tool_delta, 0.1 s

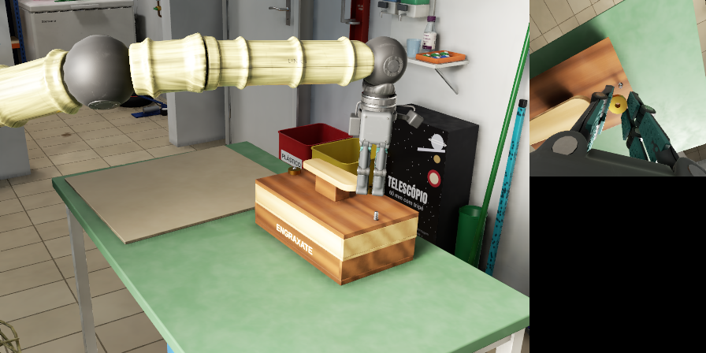R 202 447 1083, -2 100 0, -18 -1 -98, 25. Camera 633, 0 37 93, 100 0 0

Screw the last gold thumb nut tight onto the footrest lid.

R503500517500501500490
